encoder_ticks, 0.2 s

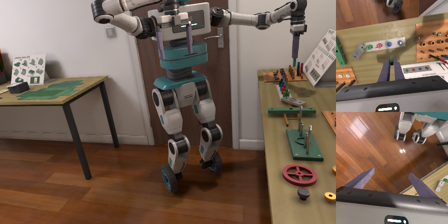R joints 120 50 -98 113 -66 97 -117, 388 -209 1076, 0 0 -100, 0 100 0, 128. L joints 48 68 -33 91 76 -107 62, 438 478 940, 0 0 -100, -75 67 0, 13. Torso joints 361. Base. Camera 1389 -687 1264, -86 34 -39, 42 90 -13
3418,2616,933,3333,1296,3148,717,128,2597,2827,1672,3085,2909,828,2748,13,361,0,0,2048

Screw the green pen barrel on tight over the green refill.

3419,2616,933,3332,1297,3148,717,128,2720,2776,1549,3088,2922,821,2820,0,360,0,0,2048
